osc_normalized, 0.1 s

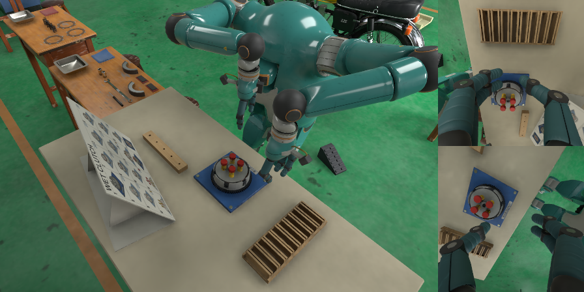R 339 135 223, 0 -1 -100, -86 -51 0, 70, tips 0 -44 145, 12 43 147, -12 43 147. L 427 348 205, -1 1 -100, 100 -1 -1, 27, tips 0 23 145, 12 -22 146, -12 -22 146. Base. Camera 882 630 848, -46 -52 -72, -76 65 1

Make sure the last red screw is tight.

done
